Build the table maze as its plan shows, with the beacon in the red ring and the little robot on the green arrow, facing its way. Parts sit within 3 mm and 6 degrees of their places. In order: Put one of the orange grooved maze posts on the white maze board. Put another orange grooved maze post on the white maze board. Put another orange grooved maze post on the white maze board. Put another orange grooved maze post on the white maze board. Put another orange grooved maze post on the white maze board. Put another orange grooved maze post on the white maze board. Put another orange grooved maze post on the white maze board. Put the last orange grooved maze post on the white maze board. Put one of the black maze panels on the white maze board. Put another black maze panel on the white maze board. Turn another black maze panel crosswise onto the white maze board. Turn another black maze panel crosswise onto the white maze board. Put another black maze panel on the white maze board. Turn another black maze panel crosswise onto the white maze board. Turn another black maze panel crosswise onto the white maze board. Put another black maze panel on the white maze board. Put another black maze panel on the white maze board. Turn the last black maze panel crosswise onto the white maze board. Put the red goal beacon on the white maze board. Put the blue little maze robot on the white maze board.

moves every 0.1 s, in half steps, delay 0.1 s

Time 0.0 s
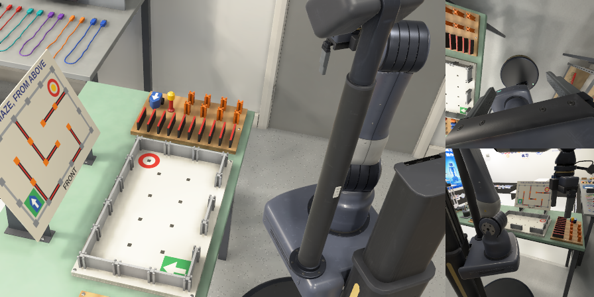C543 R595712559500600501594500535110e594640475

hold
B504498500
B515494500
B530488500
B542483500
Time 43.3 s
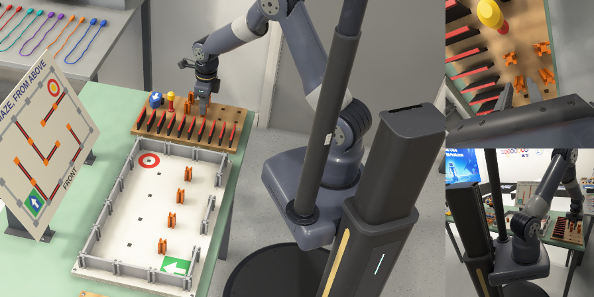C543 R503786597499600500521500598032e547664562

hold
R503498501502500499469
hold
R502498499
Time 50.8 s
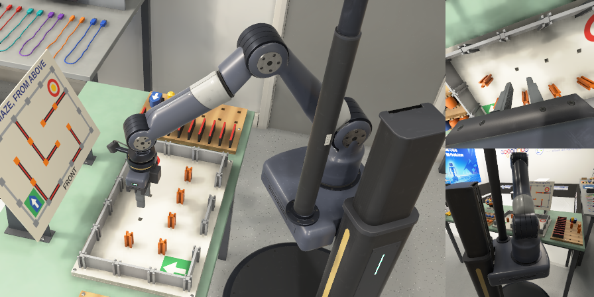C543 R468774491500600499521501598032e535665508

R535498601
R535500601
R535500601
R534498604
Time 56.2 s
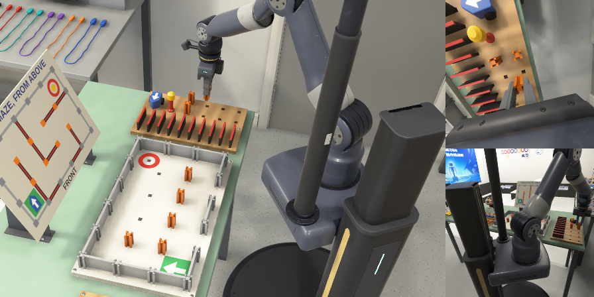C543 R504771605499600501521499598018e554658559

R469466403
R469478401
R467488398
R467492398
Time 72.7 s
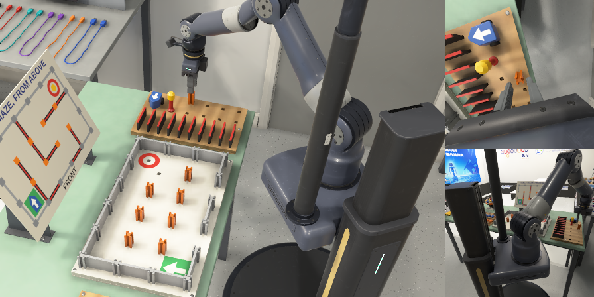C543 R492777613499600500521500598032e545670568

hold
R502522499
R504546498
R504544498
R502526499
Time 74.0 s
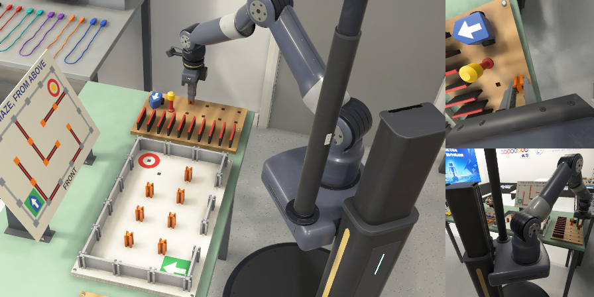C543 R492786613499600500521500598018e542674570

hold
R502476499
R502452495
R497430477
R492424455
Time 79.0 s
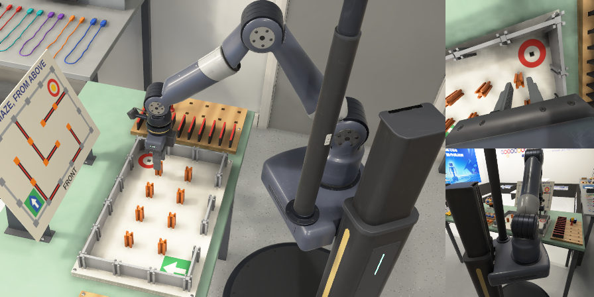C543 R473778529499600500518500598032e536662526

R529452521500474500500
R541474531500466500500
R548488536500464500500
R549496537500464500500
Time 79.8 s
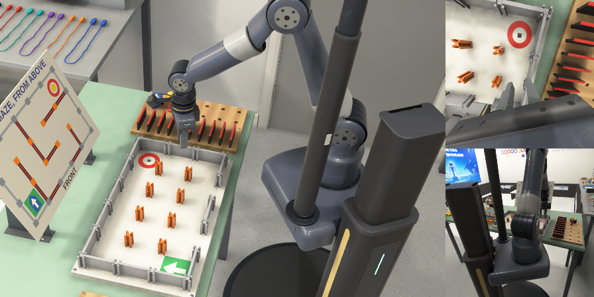C543 R489772542500600500471500596025e548654531

R549498537500464500500
R551500537500462500500
R550500535500464500500
R549500537502464499497
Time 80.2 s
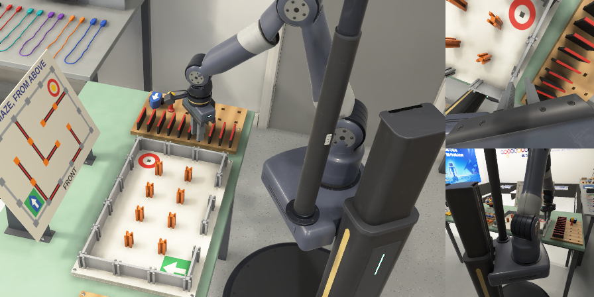C543 R500772550500600499446500584023e554650534

R549498537502464499500
R548498536500464500500
R548498536500464500500
R551500537500464500500
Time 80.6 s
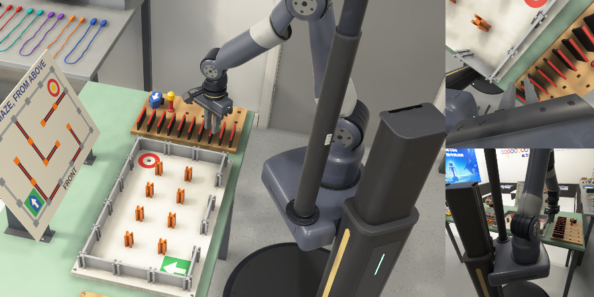C543 R511772559500600500423500564020e561648538

R551504537500464500500
R548508536501464502500
R544516533503464501500
R541524531502464499500
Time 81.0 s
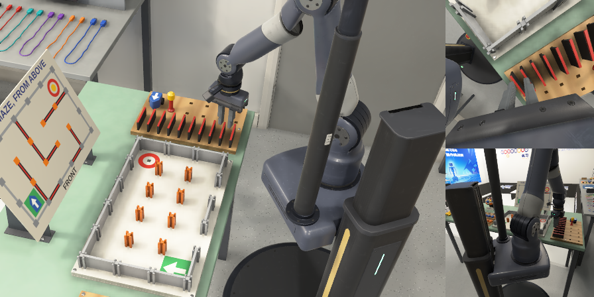C543 R521773566499600500410499543020e565647540

R532532522500466500500
R521536514500472500500
R511522508502484499500
hold
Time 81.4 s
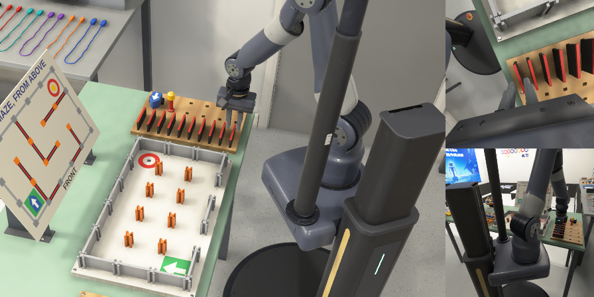C543 R526780571500600500402499521020e563649546

hold
hold
R500522500
R500542500
R500538500
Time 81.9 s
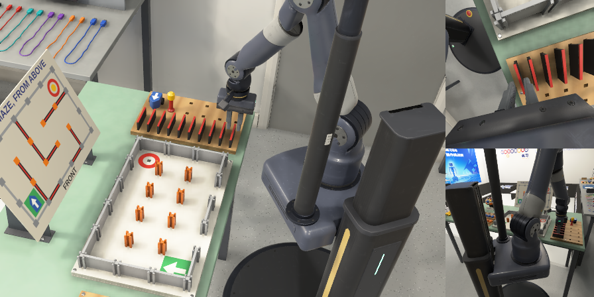C543 R526782571500600501402500521020e561650547

R502524499
R502512499
hold
hold
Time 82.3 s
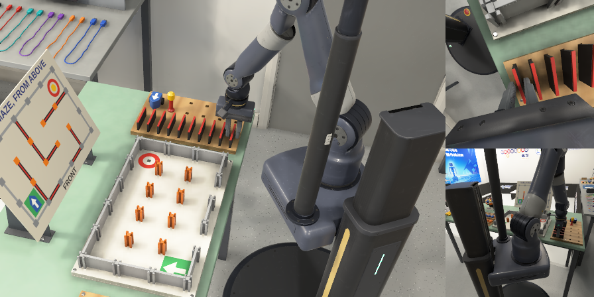C543 R526788570500600501402500521020e556653550

R502500499500500500480
hold
hold
R503498501
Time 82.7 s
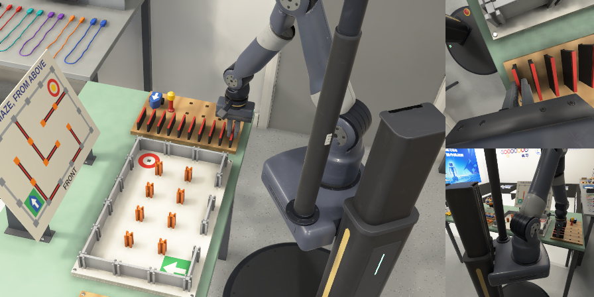C543 R526789570500600501402500521006e556653550

hold
hold
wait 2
R500480500
R501458497
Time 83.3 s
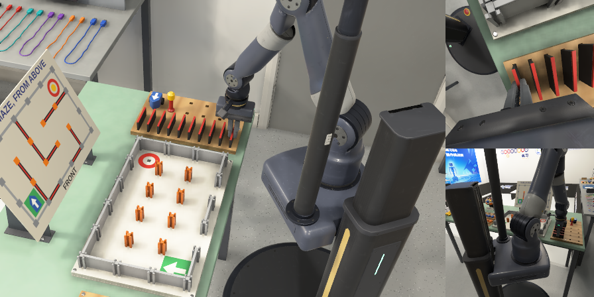C543 R526788571500600501402500521006e556653550

R499436485
R496424466
R489432440
R485448420
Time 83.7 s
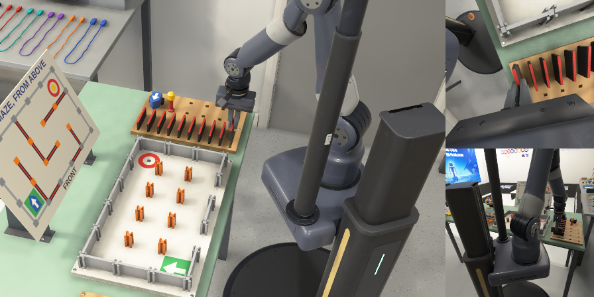C543 R525774565500600501402499521006e566647542

R481466408
R480478402
R481488399
R479492400
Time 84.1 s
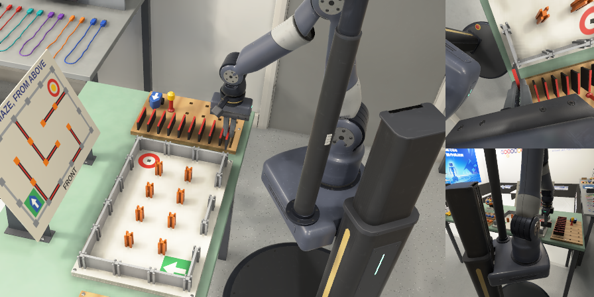C543 R520767542500600501402500521006e573643529

R478496398
R480500398
R480502398
R478500398
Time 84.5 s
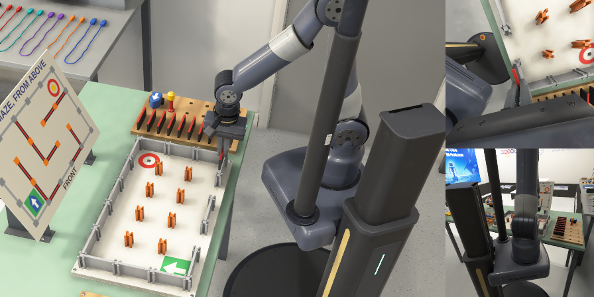C543 R516766520500600501402500521006e571643522

R478500398
R478500398
R478500398
R478500398
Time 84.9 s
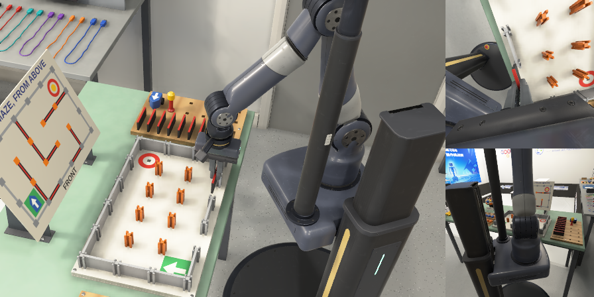C543 R512766500500600501402500521006e567644516

R478502398
R478502398
R477502401
R481506408
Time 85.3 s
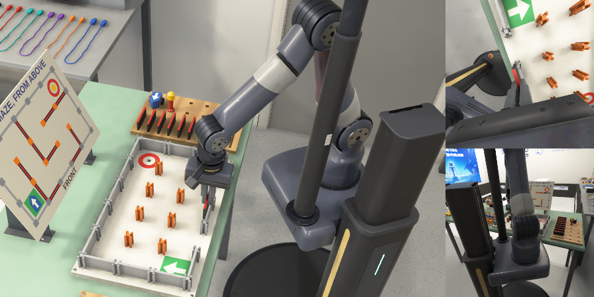C543 R507766478500600501402500521006e562648507

R487516432
R493522461
R496516484
R498506496498500501500
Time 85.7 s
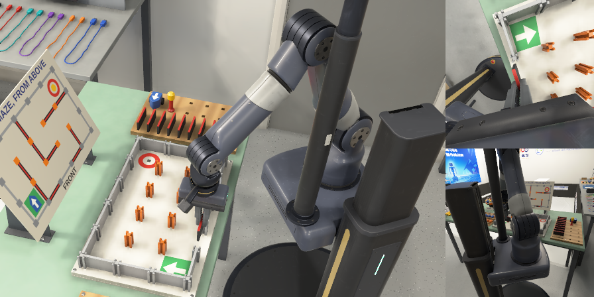C543 R504770465500600500402500521006e556653498

hold
hold
R501506502
R501514502499500503500
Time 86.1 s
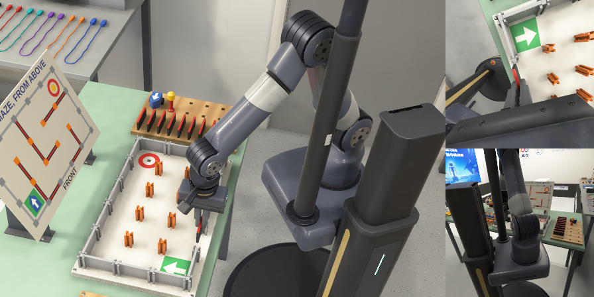C543 R504771465500600500402500521006e556653498

R501520502
R503524501
R503534501
R503542501
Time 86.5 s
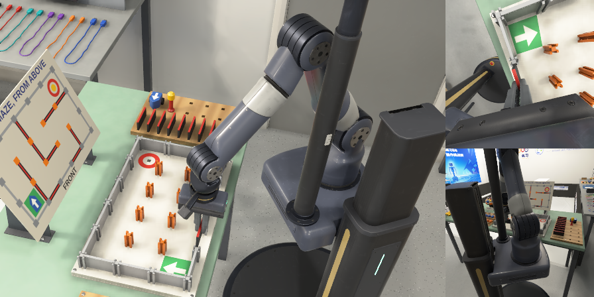C543 R504777465499600499402499521006e553655496

R501542502
R501534502
R501522502
R501512502
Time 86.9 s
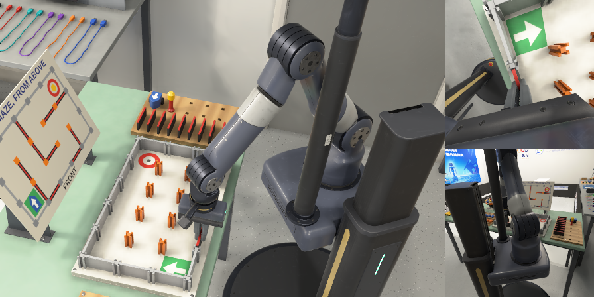C543 R504785465499600499402499521006e549659493

hold
hold
R501502502500500500515
hold
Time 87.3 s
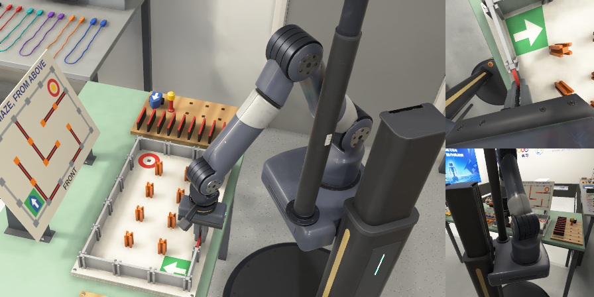C543 R504785465499600500402499521009e548659493

R501500502
hold
R503496501
R503484501
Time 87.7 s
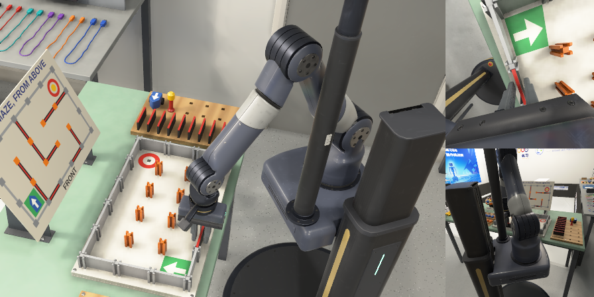C543 R504785465499600500402499521021e548659493

R501470502
R502456508
R503450519
R507462548
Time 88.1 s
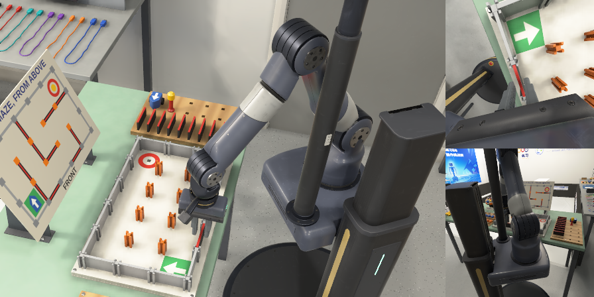C543 R504777467499600500402499521021e553655497

R511480578
R515492594
R516496600
R515498603
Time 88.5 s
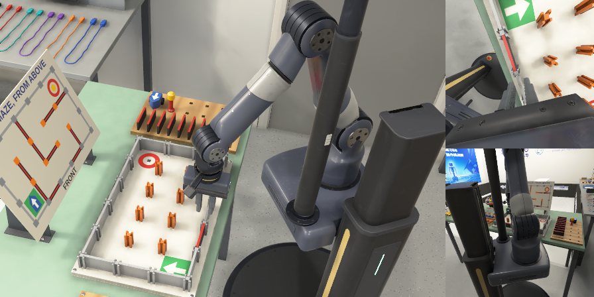C543 R506774483499600499402499521021e556651504

R516500604
R515500603
R515498601
R515498603502500499500
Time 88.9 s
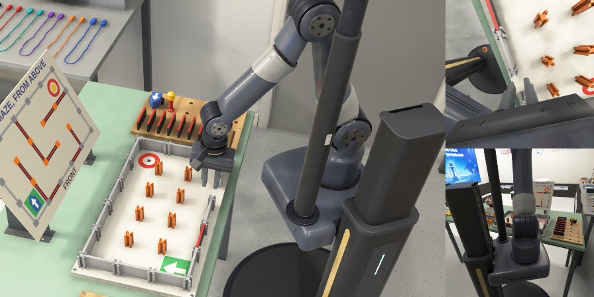C543 R510774508499600499402499521021e560647517

R515500603
R515500603
R515500603
R513500602
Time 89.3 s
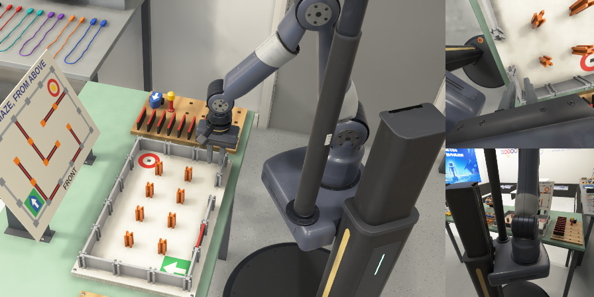C543 R512774527499600499402499521021e562646524

R515500601
R516498604
R515498603
R512500600
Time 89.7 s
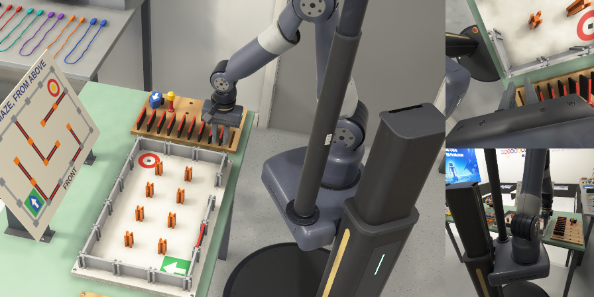C543 R515774550499600499402499521021e563646533

R513504593
R512512579
R509520561
R504526538
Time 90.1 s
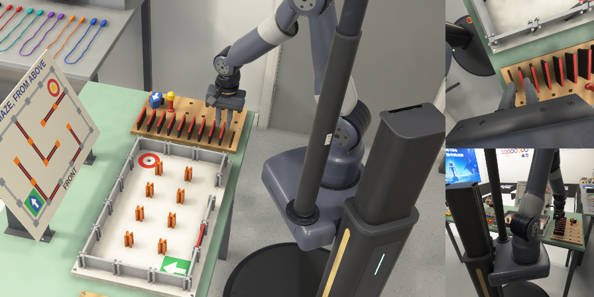C543 R518777570499600500402499521021e561649544

R502526521
R502516508
hold
hold
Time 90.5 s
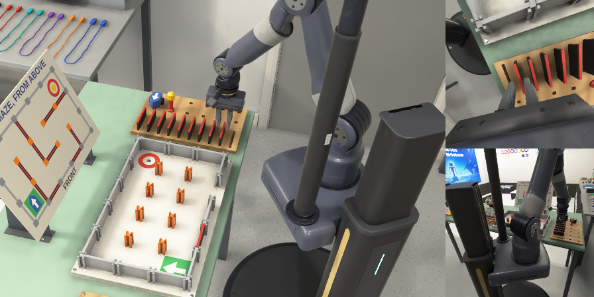C543 R518781572499600500402499521021e558651547

hold
R502520499
R500538500
R500538500
R502524499
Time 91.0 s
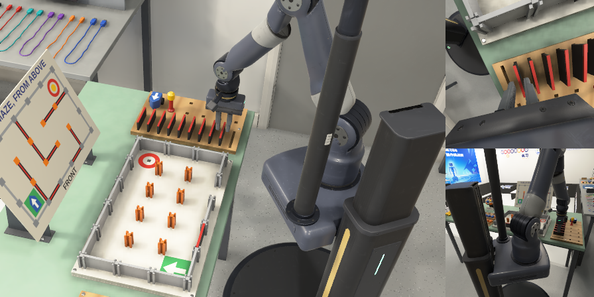C543 R518786572499600500402499521021e554654550

R504512498
hold
hold
R503500501500500500480
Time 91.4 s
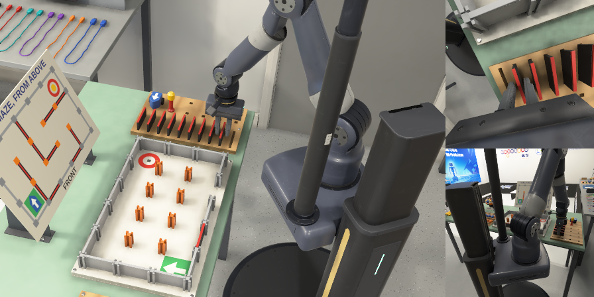C543 R518788572499600500402499521021e553655550

hold
hold
R500498500
hold
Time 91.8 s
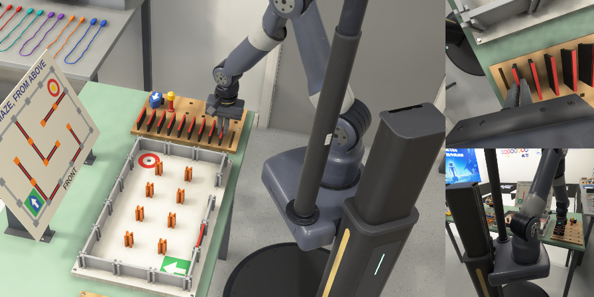C543 R518788572499600500402499521006e553655551

hold
hold
R502478499
R503456496
R502432483
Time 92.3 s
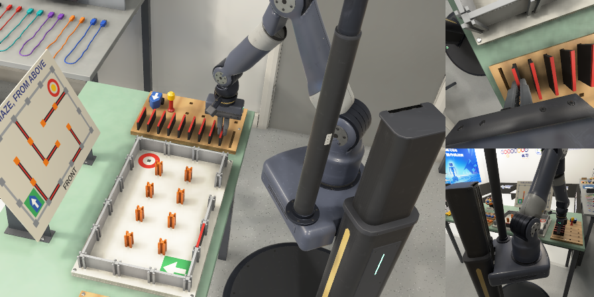C543 R518787572499600500402499521006e554654550

R500420466
R497428438
R495448417
R495466403
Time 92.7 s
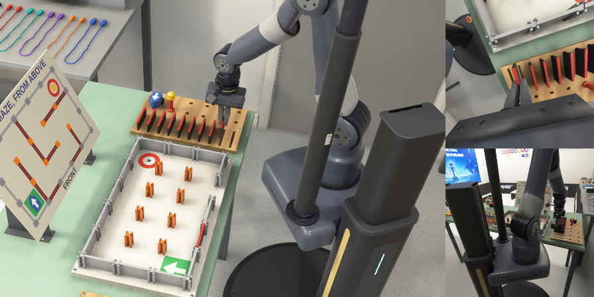C543 R517770562499600501402499521006e567645537

R493480397
R493490395
R493496395
R492500394
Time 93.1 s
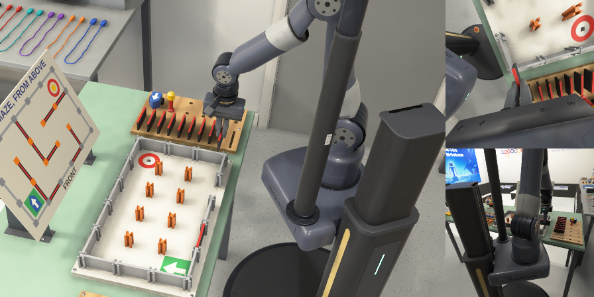C543 R516766540499600501402499521006e570643527

R492500394
R493502397
R494506402
R494516429
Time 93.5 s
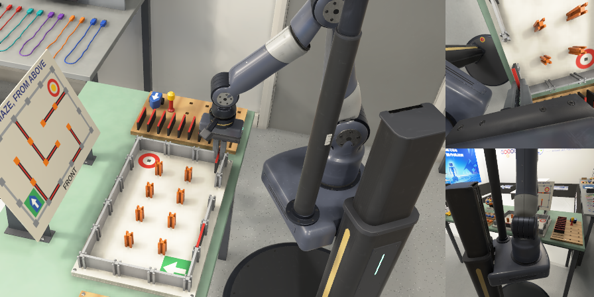C543 R514767517499600501402499521006e569644520

R496524454
R499518480
hold
R503500501
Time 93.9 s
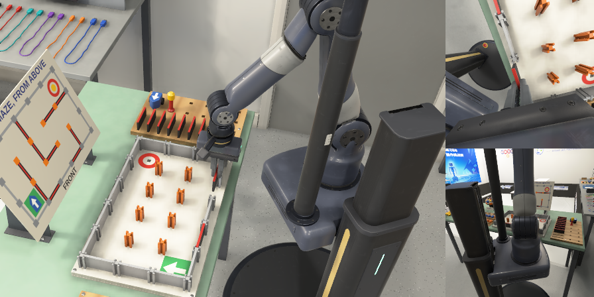C543 R513770508499600500402499521006e565645518

hold
hold
R501508502
R501516502499500503500
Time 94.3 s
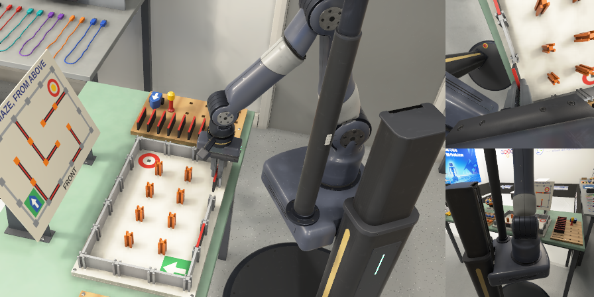C543 R513771508499600500402499521006e565645518

R501520502
R501522502
R500534500
R502544499
